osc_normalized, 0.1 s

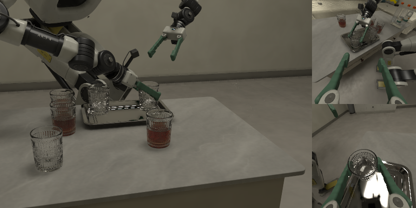R 438 -101 67, 28 78 -56, 94 -34 0, 76. L 369 117 169, 0 -83 -56, -100 0 0, 96. Camera 1083 -1177 468, -47 82 -34, 86 50 2

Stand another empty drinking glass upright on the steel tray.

[0.002, 0.001, -0.003, 0.001, 0.001, 0.007, -0.55, 0.000, 0.000, 0.000, 0.000, 0.000, 0.000, -0.55]
